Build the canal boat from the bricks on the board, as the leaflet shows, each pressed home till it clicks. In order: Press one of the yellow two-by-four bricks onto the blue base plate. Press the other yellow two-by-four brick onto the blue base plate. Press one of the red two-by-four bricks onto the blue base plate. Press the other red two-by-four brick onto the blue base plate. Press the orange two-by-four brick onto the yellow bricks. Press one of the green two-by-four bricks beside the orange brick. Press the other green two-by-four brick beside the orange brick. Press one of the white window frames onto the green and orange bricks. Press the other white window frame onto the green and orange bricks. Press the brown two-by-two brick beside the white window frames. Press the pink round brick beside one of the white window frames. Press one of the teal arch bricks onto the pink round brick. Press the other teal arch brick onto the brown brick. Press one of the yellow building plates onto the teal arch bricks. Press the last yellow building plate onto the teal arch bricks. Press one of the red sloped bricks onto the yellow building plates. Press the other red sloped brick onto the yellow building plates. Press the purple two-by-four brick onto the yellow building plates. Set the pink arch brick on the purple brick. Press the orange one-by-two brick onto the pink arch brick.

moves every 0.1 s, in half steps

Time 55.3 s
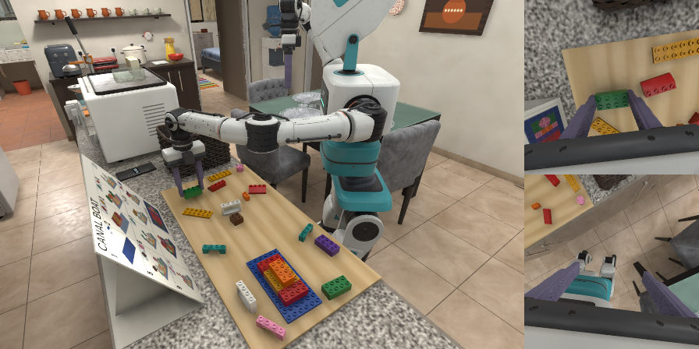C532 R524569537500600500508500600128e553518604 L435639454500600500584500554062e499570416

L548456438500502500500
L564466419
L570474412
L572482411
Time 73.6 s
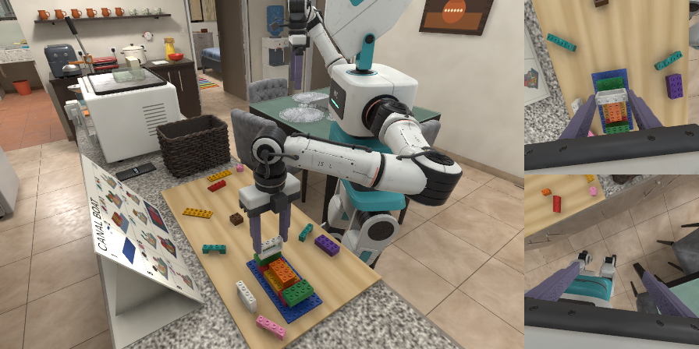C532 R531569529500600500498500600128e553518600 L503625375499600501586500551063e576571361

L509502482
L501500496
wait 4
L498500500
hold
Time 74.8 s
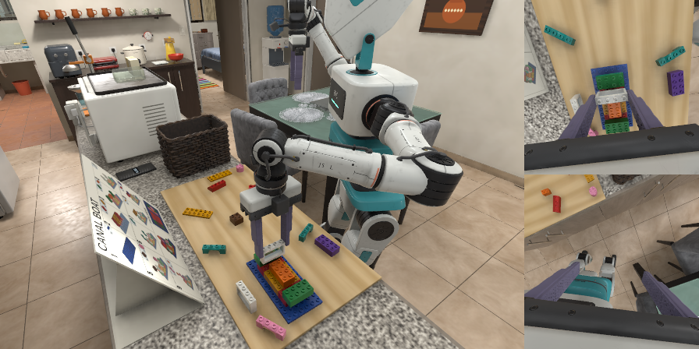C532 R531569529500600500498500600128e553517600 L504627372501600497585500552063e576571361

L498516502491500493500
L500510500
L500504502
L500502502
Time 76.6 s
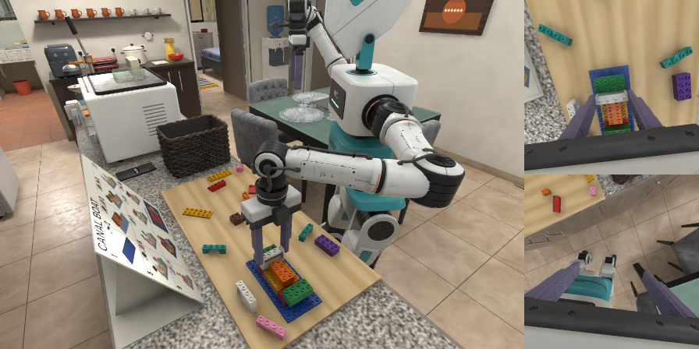C532 R531569530500600500498500600128e553517600 L503633373500600500586500552063e578572361

L500516500
hold
hold
L500508500
L500504500
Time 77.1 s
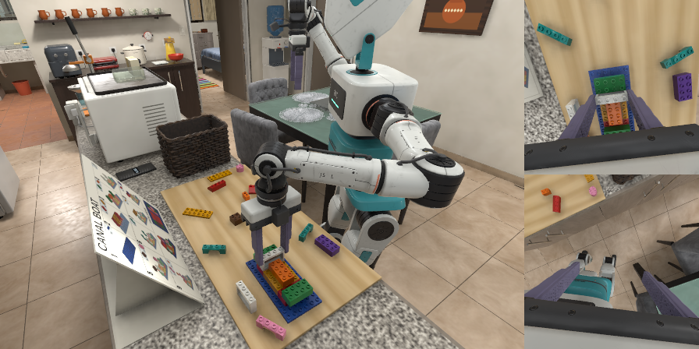C532 R531569530500600500498500600128e553517600 L503633373500600500586500552063e577572361

L500502500
hold
hold
L500502500500500500515
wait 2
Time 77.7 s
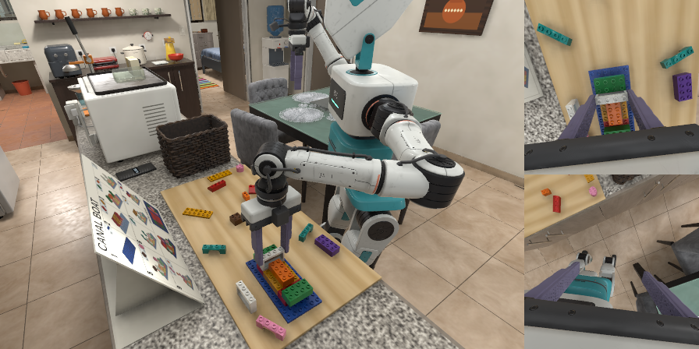C532 R531569530500600500498500600128e553517600 L503633373500600500586500552075e578572361

hold
hold
hold
L500486498500496500500
L497460496500490500500
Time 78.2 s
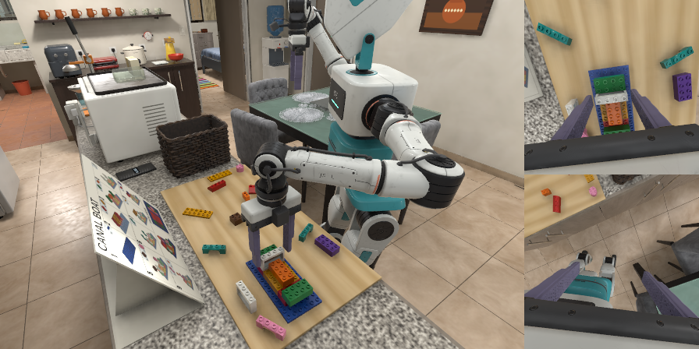C532 R531569530500600500498500600128e553517600 L503632372500600500585500553078e578572361

L490454487500474500500
L482470476500448500500e481486505
L477488467500430500500e479486505
L474496465500426500500
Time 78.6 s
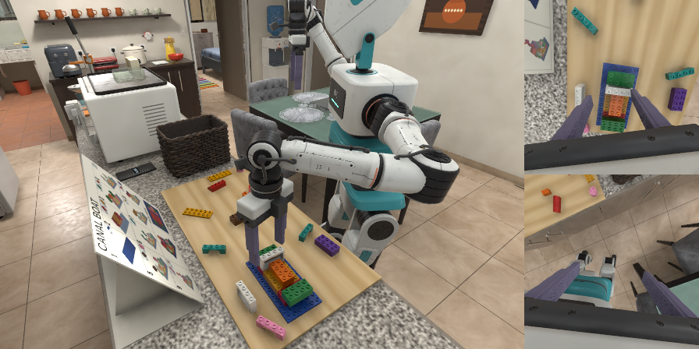C532 R531569529500600500498500600128e553517600 L500625368500600500562500579078e574570362

L474500465500426500500
L474504465500426500500
L474508465500426500500
L474510465500424500500
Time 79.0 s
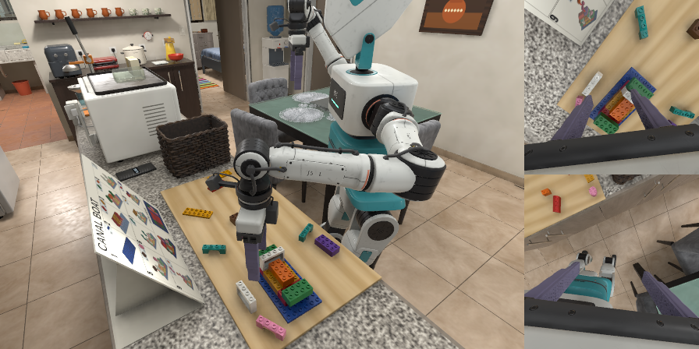C532 R531569530500600500498500600128e553517600 L495626361500600501517499599078e569569363

L474512465498424500500
L474516464498426500500e477494510
L477524467500434500500
L482528476500450502500
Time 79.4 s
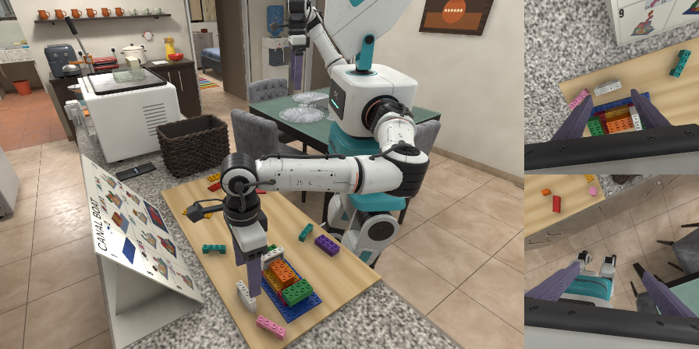C532 R531569530500600500498500600128e553518600 L489630353500600501456499590078e563568365

L490526485498468500500
L495512493
hold
hold
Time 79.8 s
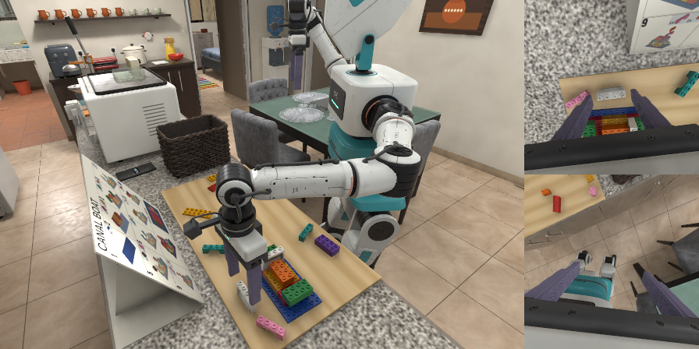C532 R531569530500600500498500600128e553518600 L487633351500600500444500583078e561569365

hold
L502520500
L502536500
L502532500
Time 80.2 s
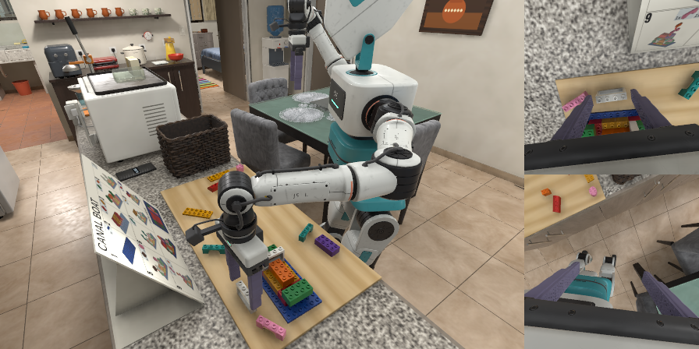C532 R531569530500600500498500600128e553518600 L488638351500600500444500583078e561570365

L502520500
L500510500
hold
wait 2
L500498500500500500460
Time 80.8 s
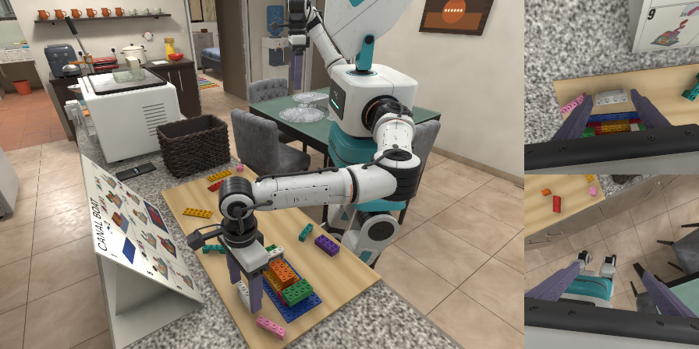C532 R531569530500600500498500600128e553518600 L488640351500600500444500583078e562571365

L500500500500500500460
L500500500500500500460
L500500500500500500460
L500500500500500500490
L500500500500500500490
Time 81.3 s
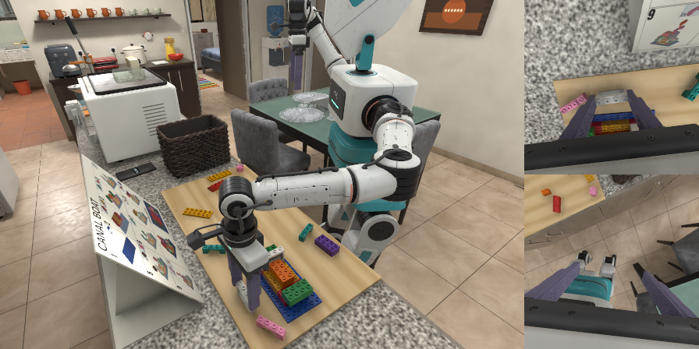C532 R531569530500600500498500600128e553518600 L488640351500600500444500583063e562571365

L502484500500502500490
L504454501500506500500
L515432504500524500500
L529426506500552500500
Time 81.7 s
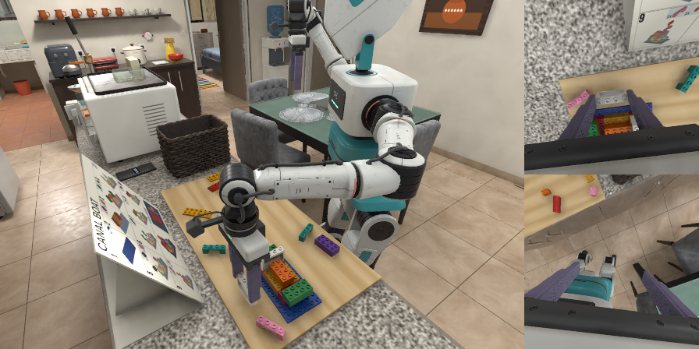C532 R531569530500600500498500600128e553518600 L489631351500600500451500587063e563569365

L539436506500568500500
L542452508500574500500
L542468508502576498500
L542478508500576498500
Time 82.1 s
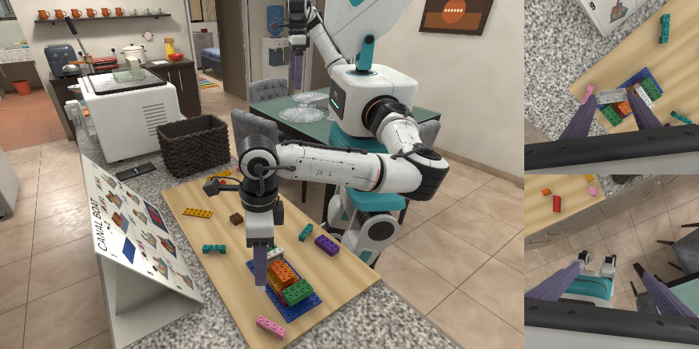C532 R531569530500600500498500600128e553518600 L498620353499600500504500600063e571569362

L542484508500576498500
L544490507500576498500
L542496508502576500500
L542502510500574500500
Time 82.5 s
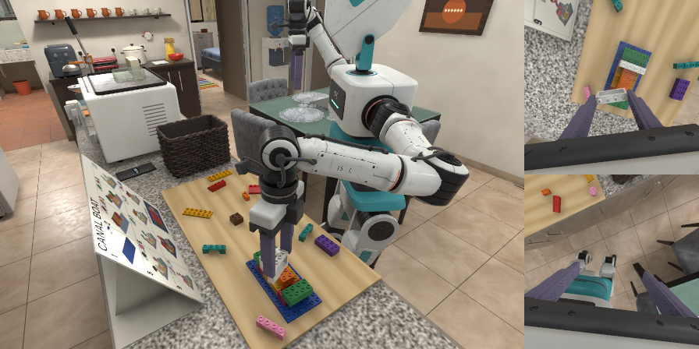C532 R531569530500600500498500600128e553518600 L507618354500600500558500582063e580571361

L538510508500566500500
L529520506500552500500
L517522503502534498500
L508512501
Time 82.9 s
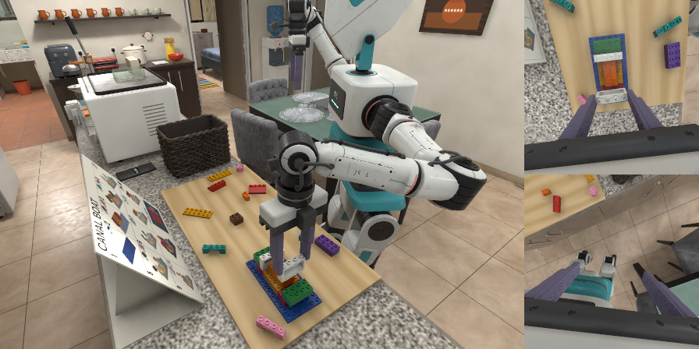C532 R531569530500600500498500600128e553518600 L514621356500600500585500553063e586573360

L502502500500502500500
hold
hold
L496506501
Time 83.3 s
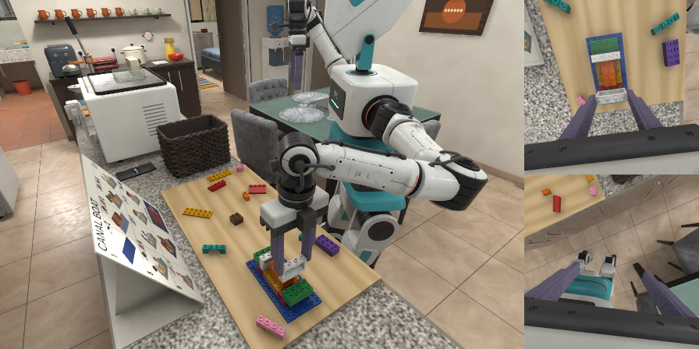C532 R531569530500600500498500600128e553518600 L514621356500600500585500552063e587573360

L496514501
L498526500507500503500
L500532500511500508500
L500524498509500507500
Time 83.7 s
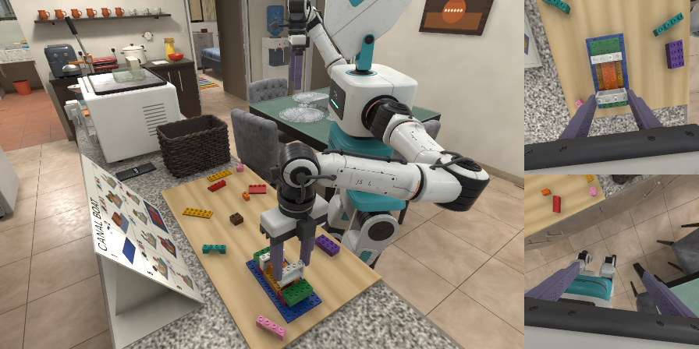C532 R531569530500600500498500600128e553518600 L514626356497600504585500552063e589574360

L502512500
L500506500
L502502498
hold
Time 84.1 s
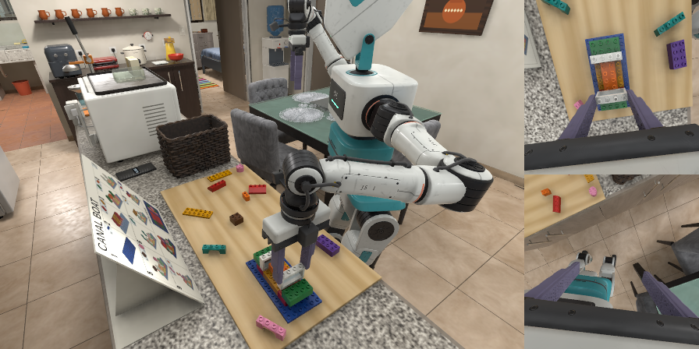C532 R531569530500600500498500600128e553518600 L514628356496600506586500552063e590574360

L501504496
L502506498496500499500
L500510500493500495500
L498514502491500495500
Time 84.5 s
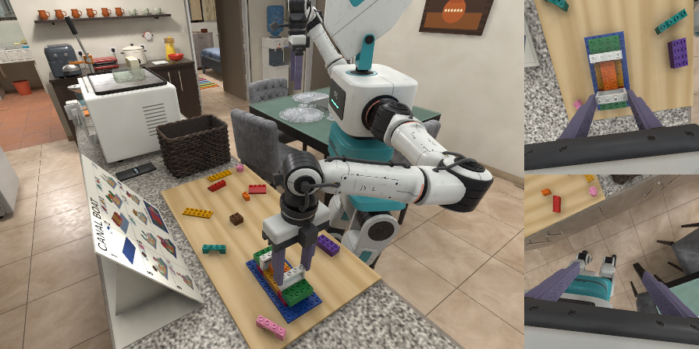C532 R531569530500600500498500600128e553518600 L514629355498600504585500552063e589574360

L498514502493500495500
L498512502
L498510500
hold
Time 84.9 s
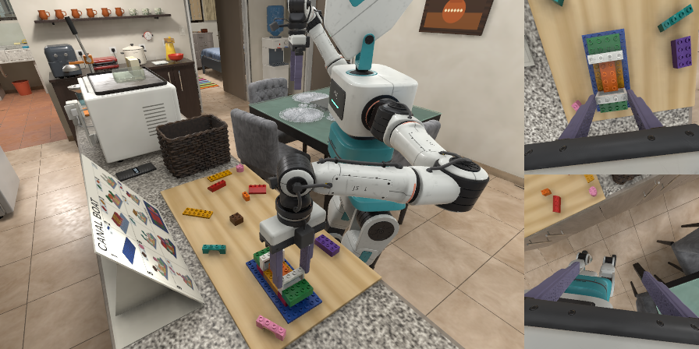C532 R531569530500600500498500600128e553518600 L514631356500600501585500552063e588574360

L500502500
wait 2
L500508500
L500514500
L500516500
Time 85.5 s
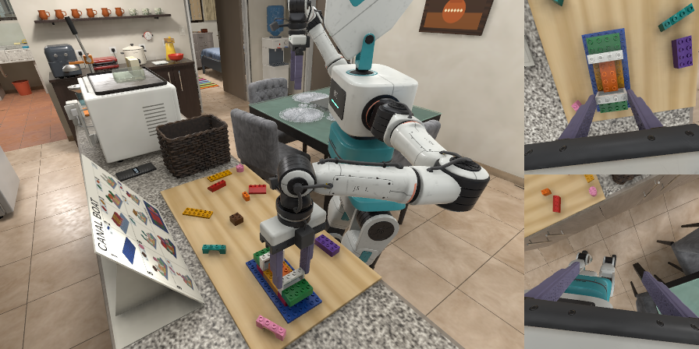C532 R531569530500600500498500600128e553518600 L514632356500600500586500552063e588574360

L500516500500500500500
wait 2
L500508500
L500502500
hold
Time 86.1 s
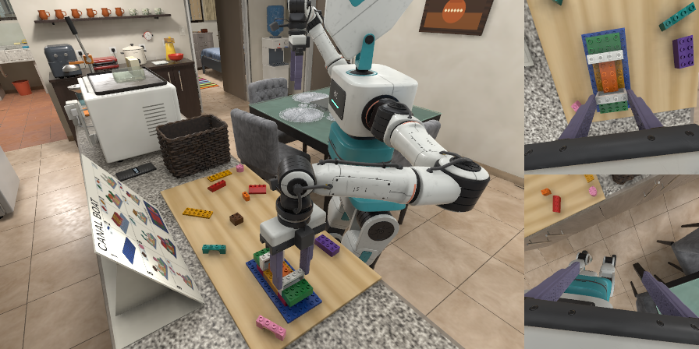C532 R531569530500600500498500600128e553518600 L514632356500600500586500552063e588574360

hold
hold
L500502500500500500512
hold
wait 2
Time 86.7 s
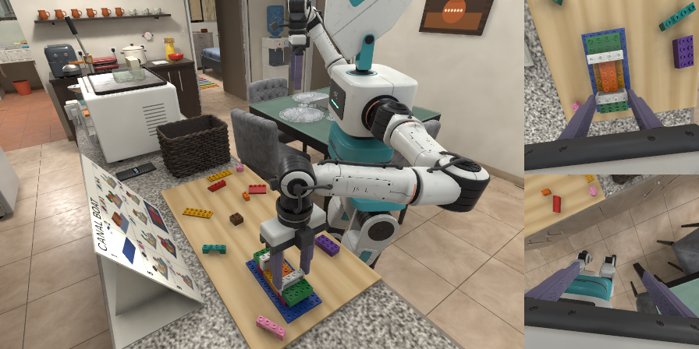C532 R531569530500600500498500600128e553518600 L514632356500600500586500552074e588574360

hold
hold
L497486505
L492462513
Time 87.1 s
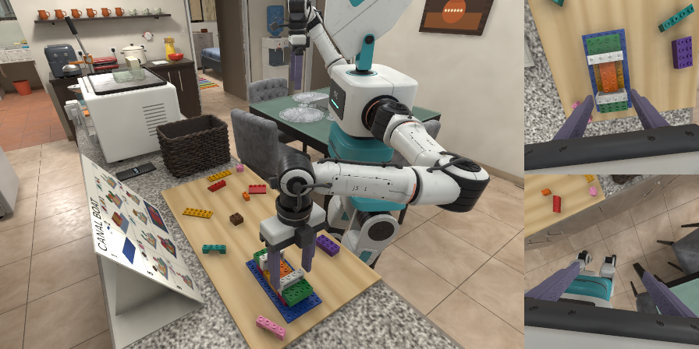C532 R531569529500600500498500600128e553518600 L513630356500600500586500552075e588574360

L478458540500498500500
L457478575500496500500
L442498598500496500500
L438508607500494498500
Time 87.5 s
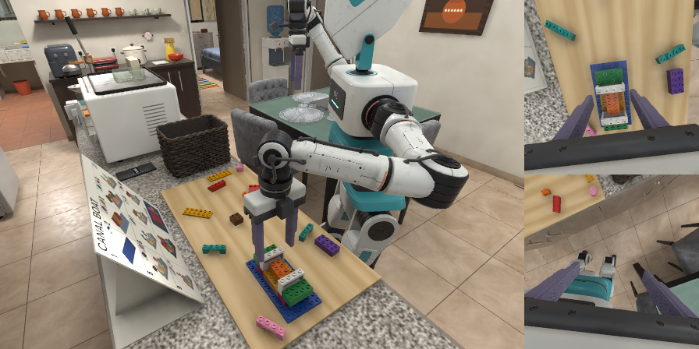C532 R531569530500600500498500600128e553518600 L504626373500600500584501554075e579572361

L440512606500494500500
L440514606502496500500e424490520
L439516604502496502500e419488527
L439518604500496502500
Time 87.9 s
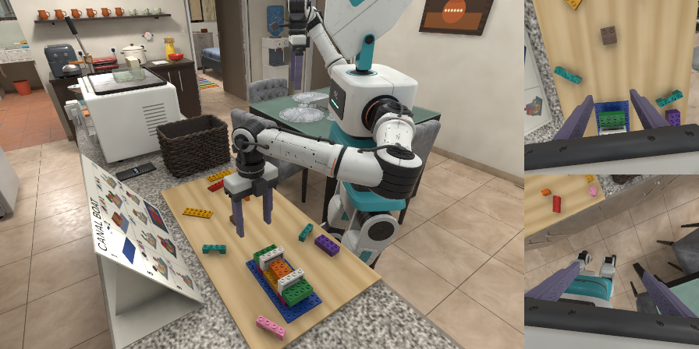C532 R531569529500600500498500600128e553518600 L492629394500600500582500557075e561570365

L441522604500494500500
L439526604
L447528591502496502500
L460530569
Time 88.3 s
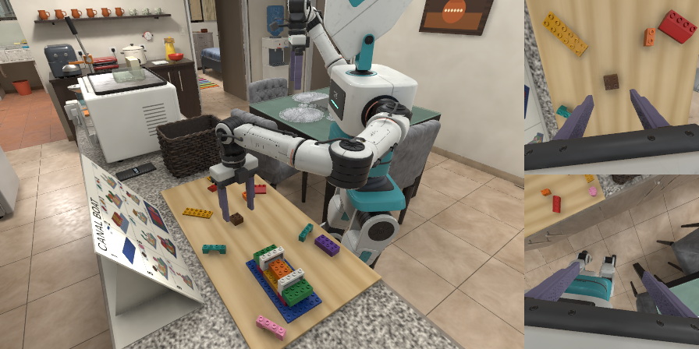C532 R531569530500600500498500600128e553518600 L479635418500600500580500560075e543571376

L476524540500498502500
L491512518
hold
hold
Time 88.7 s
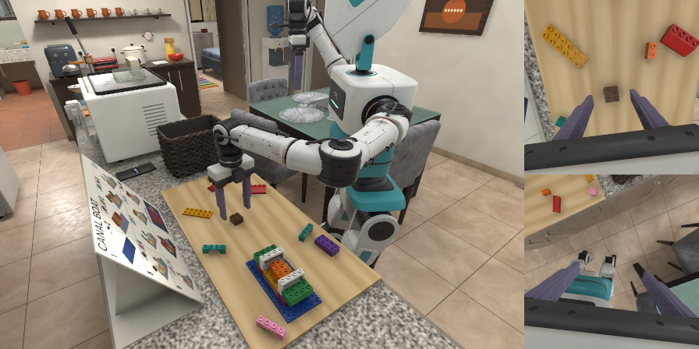C532 R531569530500600500498500600128e553518600 L477638421500600500579500561075e538572379

hold
hold
L500520498500500500471e500500500
L500536498
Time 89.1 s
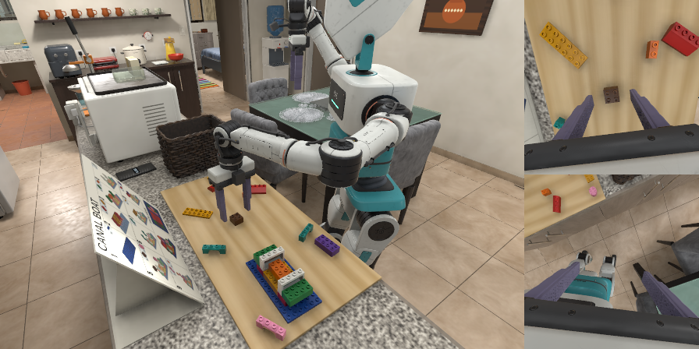C532 R531569530500600500498500600128e553518600 L477639421500600500579500561075e539572379

L500532500
L500520500
L500510500
hold
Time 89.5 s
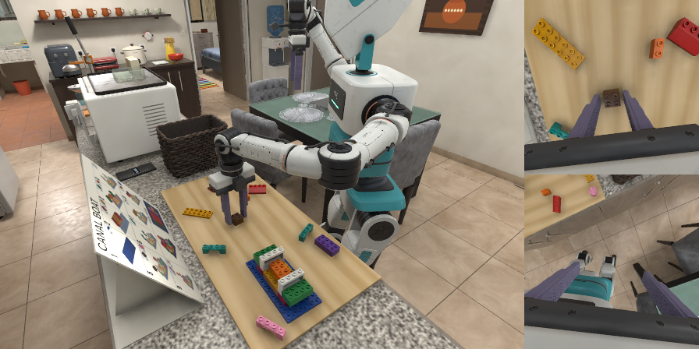C532 R531569530500600500498500600128e553518600 L477645421500600500579501561046e539573379

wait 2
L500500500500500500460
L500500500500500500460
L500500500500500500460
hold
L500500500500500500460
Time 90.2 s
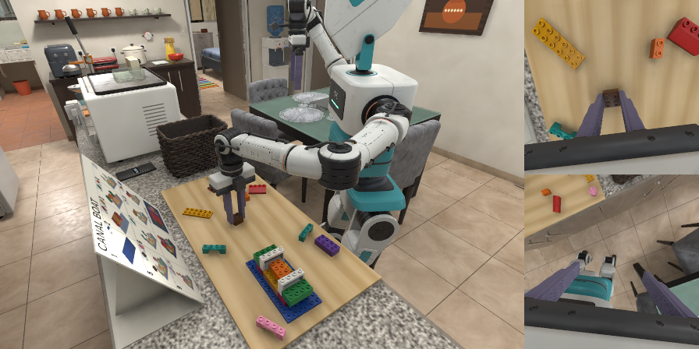C532 R531569530500600500498500600128e553518600 L477645421500600500579501561031e539574379

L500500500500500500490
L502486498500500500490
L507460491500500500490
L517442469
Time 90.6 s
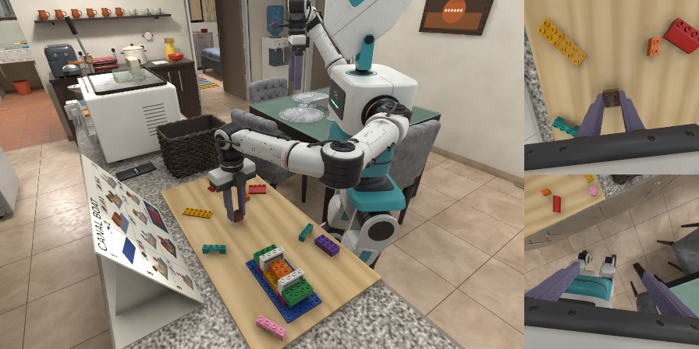C532 R531569530500600500498500600128e553518600 L477639420499600500580501561031e540572378

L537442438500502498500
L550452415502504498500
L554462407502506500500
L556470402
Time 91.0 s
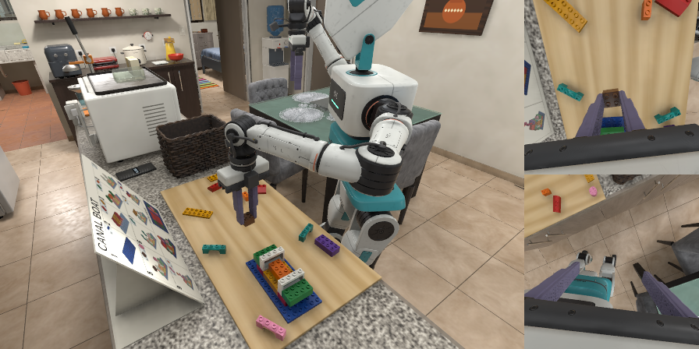C532 R531569529500600500498500600128e553518600 L488629401499600501581500558031e553570369

L556476402498504498500
L556482402498504498500
L556484402500504498500
L557486400500504498500
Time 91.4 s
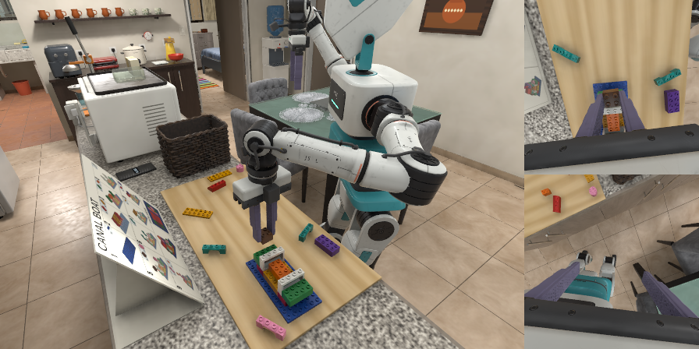C532 R531569530500600500498500600128e553518600 L500625379500600501583500556030e570571362

L557488400498504500500
L557492400498504500500
L557498400500504498500
L551506413500504498500
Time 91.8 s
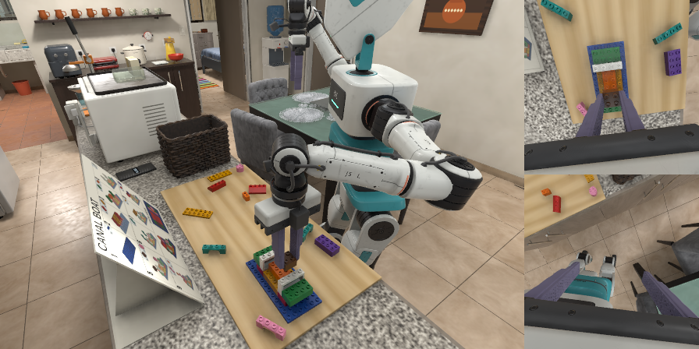C532 R531569530500600500498500600128e553518600 L513624358500600501585499553030e585573360

L538514433498504500500
L524514458
L509508482
hold
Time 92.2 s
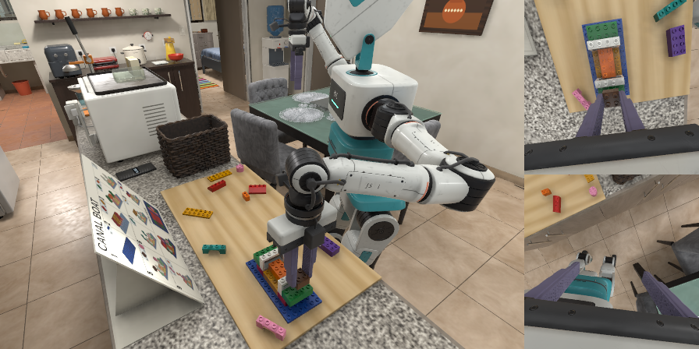C532 R531569530500600500498500600128e553518600 L517626350500600500586500552030e590573360

hold
hold
L500510502
L498522502
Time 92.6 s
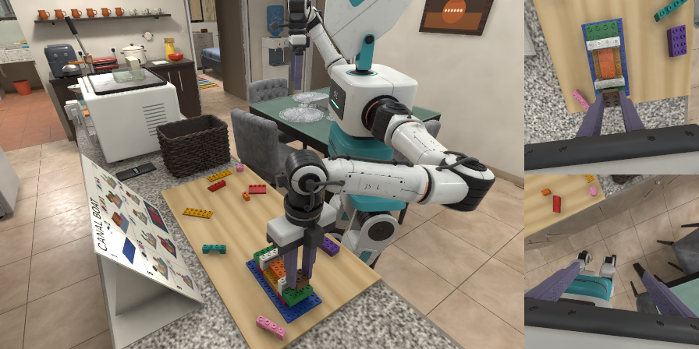C532 R531569530500600500498500600128e553518600 L517627350500600500586500552030e590573360

L498526500
L500524500
L500516502
L498510502
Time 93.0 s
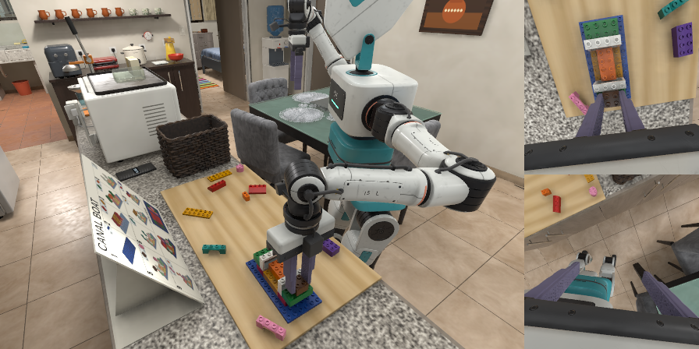C532 R531569530500600500498500600128e553518600 L517632350500600500585500552030e591574360

L498506502
L498506500
hold
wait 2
L500508500
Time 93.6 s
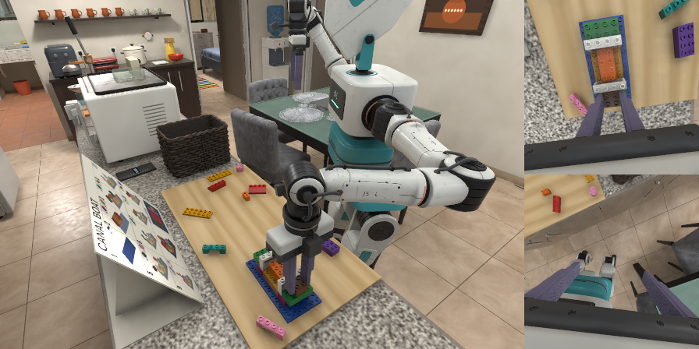C532 R531569530500600500498500600128e553518600 L517633351500600500586500552030e591574360

L500514500
L500516500
L500516500
L500512500
hold
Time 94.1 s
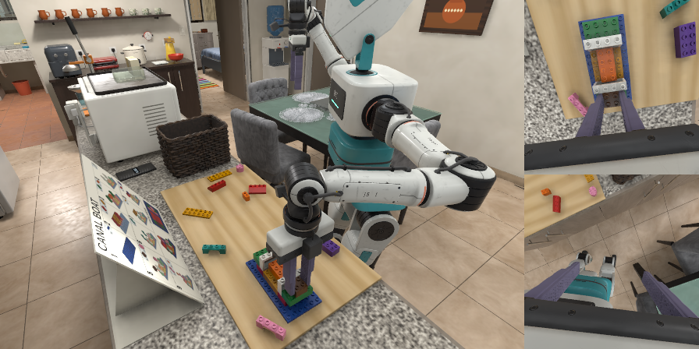C532 R531569530500600500498500600128e553518600 L517633351500600500585500552030e591574360

L500506500
L500502500
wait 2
L500500500500500500515
hold
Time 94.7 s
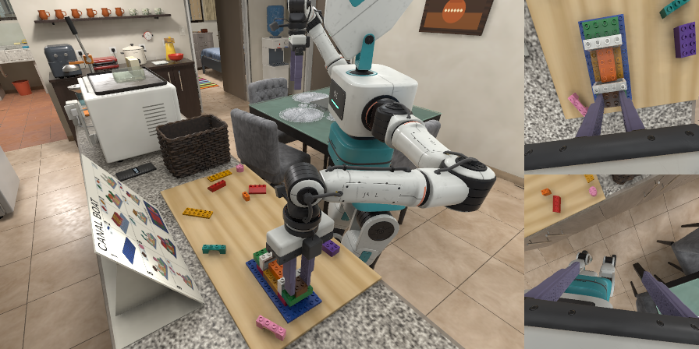C532 R531569530500600500498500600128e553518600 L517633351500600500585500552030e591574360

hold
hold
L498496500
L497476509
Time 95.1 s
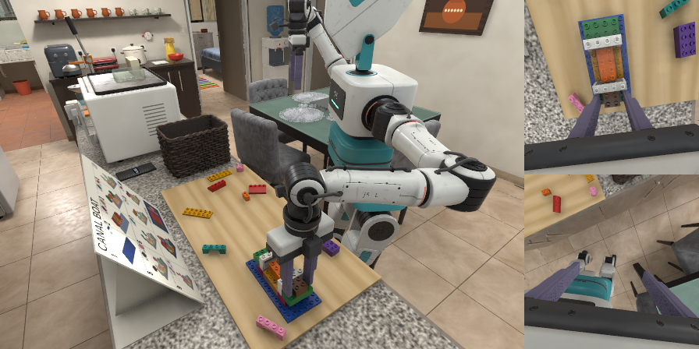C532 R531569530500600500498500600128e553518600 L517633351500600500585500552045e591574360

L493456523
L481464562500498500500
L471484598500494500500
L467496614500494498500
